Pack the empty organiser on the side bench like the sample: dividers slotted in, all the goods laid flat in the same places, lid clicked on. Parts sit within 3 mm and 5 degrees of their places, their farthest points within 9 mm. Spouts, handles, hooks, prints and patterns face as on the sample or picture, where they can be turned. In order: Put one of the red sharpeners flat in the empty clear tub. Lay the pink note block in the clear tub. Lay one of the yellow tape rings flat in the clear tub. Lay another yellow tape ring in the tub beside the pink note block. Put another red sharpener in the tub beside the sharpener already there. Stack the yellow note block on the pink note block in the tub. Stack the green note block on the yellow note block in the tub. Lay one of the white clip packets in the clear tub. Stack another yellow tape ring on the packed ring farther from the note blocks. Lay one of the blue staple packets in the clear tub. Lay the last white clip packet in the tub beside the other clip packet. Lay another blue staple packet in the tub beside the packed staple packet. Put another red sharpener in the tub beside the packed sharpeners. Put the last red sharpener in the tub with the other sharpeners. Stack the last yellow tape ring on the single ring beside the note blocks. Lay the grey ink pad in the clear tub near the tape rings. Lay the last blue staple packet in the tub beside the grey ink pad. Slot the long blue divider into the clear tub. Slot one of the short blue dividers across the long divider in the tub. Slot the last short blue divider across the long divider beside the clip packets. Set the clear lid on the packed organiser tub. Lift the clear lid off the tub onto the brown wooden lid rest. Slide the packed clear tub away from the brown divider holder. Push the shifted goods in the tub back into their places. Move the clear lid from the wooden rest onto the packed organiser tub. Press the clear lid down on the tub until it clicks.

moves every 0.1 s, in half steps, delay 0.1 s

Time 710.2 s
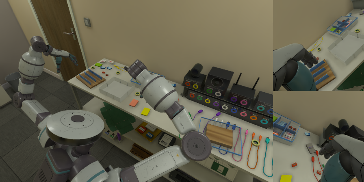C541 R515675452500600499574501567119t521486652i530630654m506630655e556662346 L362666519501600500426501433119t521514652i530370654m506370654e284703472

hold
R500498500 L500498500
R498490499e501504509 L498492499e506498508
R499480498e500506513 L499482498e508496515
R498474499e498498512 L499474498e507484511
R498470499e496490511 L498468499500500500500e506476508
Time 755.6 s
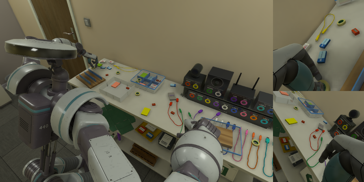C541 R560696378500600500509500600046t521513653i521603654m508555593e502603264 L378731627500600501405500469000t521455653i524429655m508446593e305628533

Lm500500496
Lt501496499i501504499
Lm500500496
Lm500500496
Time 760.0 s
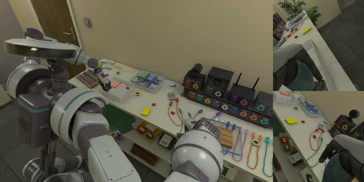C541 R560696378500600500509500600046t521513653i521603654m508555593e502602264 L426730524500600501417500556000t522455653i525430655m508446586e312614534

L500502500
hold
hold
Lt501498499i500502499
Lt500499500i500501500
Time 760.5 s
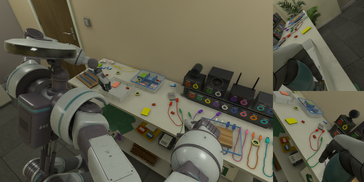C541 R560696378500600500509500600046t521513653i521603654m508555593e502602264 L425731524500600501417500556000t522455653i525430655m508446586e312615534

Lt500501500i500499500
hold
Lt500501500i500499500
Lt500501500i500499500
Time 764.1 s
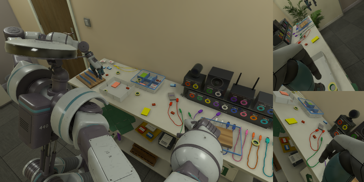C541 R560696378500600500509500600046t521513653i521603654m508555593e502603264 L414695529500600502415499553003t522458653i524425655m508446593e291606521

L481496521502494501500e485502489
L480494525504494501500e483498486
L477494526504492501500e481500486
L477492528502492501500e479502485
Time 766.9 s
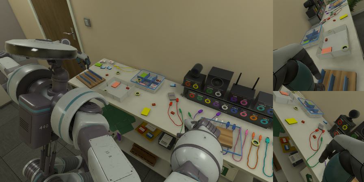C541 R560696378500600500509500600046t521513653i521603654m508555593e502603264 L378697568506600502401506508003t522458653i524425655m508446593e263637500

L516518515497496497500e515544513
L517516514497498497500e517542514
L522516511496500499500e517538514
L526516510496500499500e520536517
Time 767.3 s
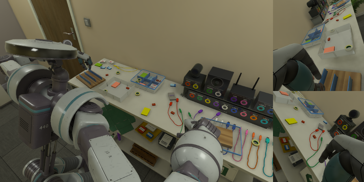C541 R560696378500600500509500600046t521513653i521603654m508555593e502603264 L381701571509600499401509506003t522458653i524425655m508446593e266646503

L528510511e523528520
L531512509498502499500e523526520
L535508509499502498500e525524520
L537508509498502499500e530524524
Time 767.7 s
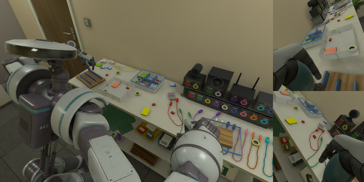C541 R560696378500600500509500600046t521513653i521603654m508555593e502603264 L387704573509600497401510507003t522458653i524425655m508446593e271653507

L537506509498504499500e530520524
L537504507e530518524
L540502506500504500500e530514524
L540500506499504502500e535510528
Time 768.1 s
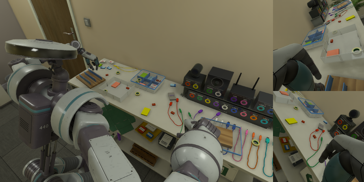C541 R560696378500600500509500600046t521513653i521603654m508555593e502603264 L395705574510599496401510509003t522458653i524425655m508446593e277658512

L537498507499504502500e532508525
L538498505501504502500e534506525
L538496505501504502500e531504522
L538494505501504502500e531500522
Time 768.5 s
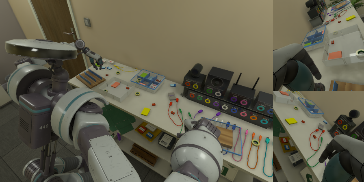C541 R560696378500600500509500600046t521513653i521603654m508555593e502603264 L404705576508600495401508512003t522458653i524425655m508446593e285660517

L536494505501504502500e529498521
L534492504501504502500e531498522
L532492506503504503500e528496519
L530492505503504503500e528494519
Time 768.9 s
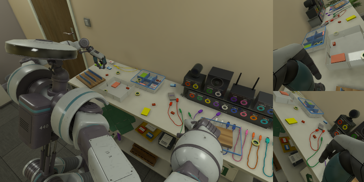C541 R560696378500600500509500600046t521513653i521603654m508555593e502603264 L411704577506600496401506515003t522458653i524425655m508446593e292660522

L528492504e522494515
L526492504501504502500e522492515
L525490501503504503500e522492515
L522490503e519492512
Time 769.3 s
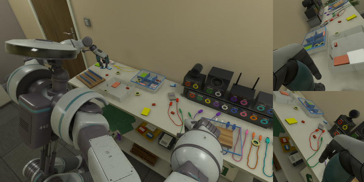C541 R560696378500600500509500600046t521513653i521603654m508555593e502603264 L417702578503600497402504518003t522458653i524425655m508446593e297658526

L520492504502502501500e517492512
L518494503501502502500e517492512
L516494501501502502500e514496509
L514492502504502501500e514494509
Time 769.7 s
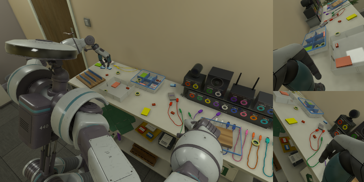C541 R560696378500600500509500600046t521513653i521603654m508555593e502603264 L421700578502600498402502520003t522458653i524425655m508446593e302657529

L510494503e507494504
L506496500501502502500e507496504
L506498500e507496504
hold
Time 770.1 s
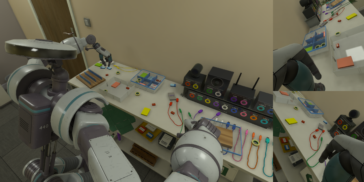C541 R560696378500600500509500600046t521513653i521603654m508555593e502603264 L423699579500600500402500521003t522458653i524425655m508446593e304656530

L502498501
hold
hold
hold
Rt500502500i500498500 L508508507
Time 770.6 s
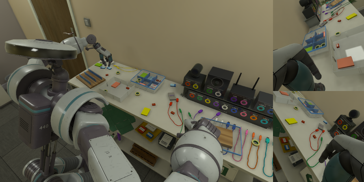C541 R560696378500600500509500600046t521513653i521603654m508555593e502603264 L424699579500600500402500521003t522458653i524425655m508446593e304655530

Rt500505500i500494500 L521518515
Rt500509500i500491500 L539534529500498500500
Rt500511500i501489500 L554548542
Rt500511500i501489500 L564558549502498499500
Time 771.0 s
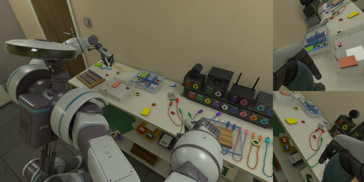C541 R560696378500600500509500600039t522517654i521598655m508555593e502603264 L428703582500600500402500521003t522458653i524425655m508446593e310658532

Rt500510500i500495500 L566562552502498499500e576526519
Rt500503500i500496500 L559560547
Rt500503500i500497500 L550554541
Rt500502499m500500499 L535542528
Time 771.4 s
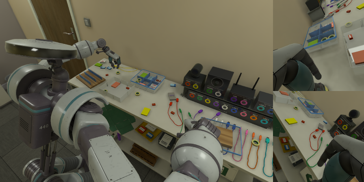C541 R560696378500600500509500600023t521528654i522589655m508555593e502602264 L441715592501600500402501520003t522458653i524425655m508446593e326664536

Rt500511498i501489498m500500497 L522526517
Rt500501500i500499500m501500500 L508510507
Rt501506499i501494499m500500499
Rt500496501i499504501m500500502
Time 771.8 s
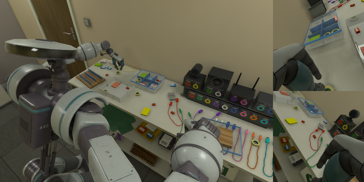C541 R560696378500600500509500600013t522535652i523581654m508555591e502603264 L447722597501600500402500520003t522458653i524425655m508445593e334667537

hold
L500502500
L499510502
Ri500501500 L499520502500498500500
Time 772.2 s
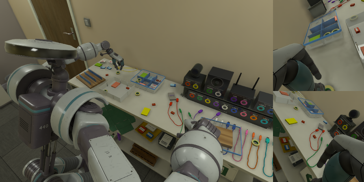C541 R560696378500600500509500600018t521531653i523585655m509554593e502603264 L447722596501600501402501520003t522458653i524425655m508446593e333667537

L500530500
L498534499
L500532500
L500526500
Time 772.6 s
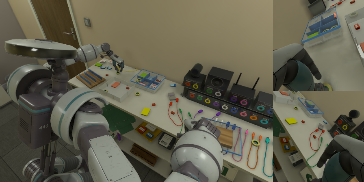C541 R560696378500600500509500600019t521531653i523586655m509555593e502603264 L446728597501600500402500519003t522458653i524425655m508445593e334670537

L500518500
L500512500e499498502
hold
hold
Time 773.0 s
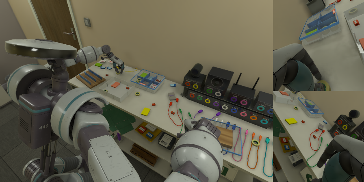C541 R560696378500600500509500600019t521531653i523586655m509555593e502603264 L446732597501600501402501519003t522458653i524425655m508445593e334671536

hold
Lt499497500i500504500
Lt500496500i501505500
Lt500496500i501505500
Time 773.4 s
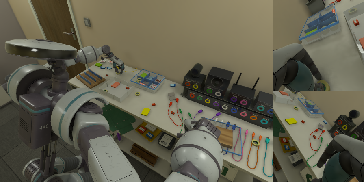C541 R560696378500600500509500600019t521531653i523586655m509555593e502603264 L446732597501600501402500519002t522458653i524425655m508446593e334671536

Lt500496500i501506500
Lt500499499i500502499
Lt500497499i500504498m500500497
Lm500501496
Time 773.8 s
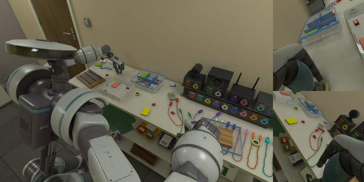C541 R560696378500600500509500600019t521531653i523586655m509555593e502603264 L446732597501600501402501519000t521455653i524430656m508446593e334671536

Lt501494499i501505499
Lm500500496
hold
hold
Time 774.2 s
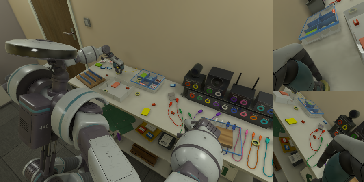C541 R560696378500600500509500600019t521531653i523586655m509555593e502603264 L446732597501600501402500519000t521455653i524430655m508446589e334671536

L500498500
L500492500
L500476500
L500460500
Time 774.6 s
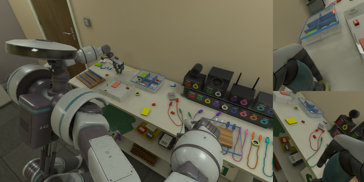C541 R560696378500600500509500600019t521531653i523586655m509555593e502603264 L446731597501600501402500519000t522455653i525430655m508446587e334670537

L497444495
L495436484500502500500
L490442464500506500500
L487456441500512500500e461478496
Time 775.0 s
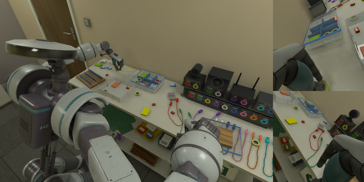C541 R560696378500600500509500600019t521531653i523586655m509555593e502603264 L446720595501600501402501519000t522455653i525430655m508446587e331667537

L479474420500516500500
L474486400498520499500
L472498387498522501500
L471500382498522501500e445494481
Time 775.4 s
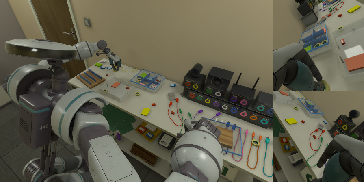C541 R560696378500600500509500600019t521531653i523586655m509555593e502603264 L442714579501600502405500530000t522455653i525430655m508446587e321664535

L470502380498522501500e447492482
L469500382498522499500e451494481
L469504382498524501500e457498483
L471504389498522501500e463496484
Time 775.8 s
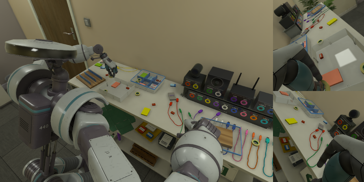C541 R560697378500600500509500600019t521531653i523586655m509555593e502603264 L436714554501600502411500545000t522455653i525430655m508446587e309663531

L478516409496516501500e471502485
L486520437496508499500e481504488
L493516469
L497508489498502501500
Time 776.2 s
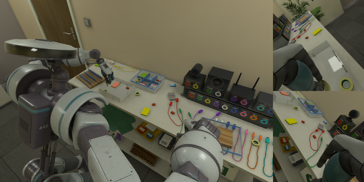C541 R560696378500600500509500600019t521531653i523586655m509555593e502603264 L431716534501600501416500555000t522455653i525430655m508446587e302662528

hold
hold
L502514501
L502528501
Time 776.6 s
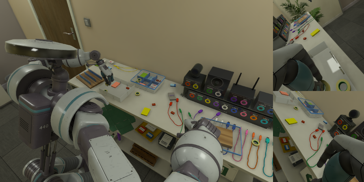C541 R560696378500600500509500600019t521531653i523586655m509555593e502603264 L431717533500600500417500556000t522455653i525430655m508446587e302663528

L502542501
L502546501
L500546500501500498500
L500538500
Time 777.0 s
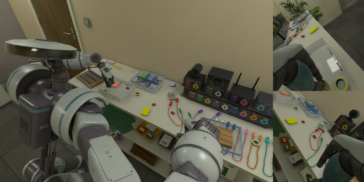C541 R560696378500600500509500600019t521531653i523586655m509555593e502603264 L431725533500600500417500556000t522455653i525430655m508446587e303666527

L498526499
L500514500
L500506500
hold
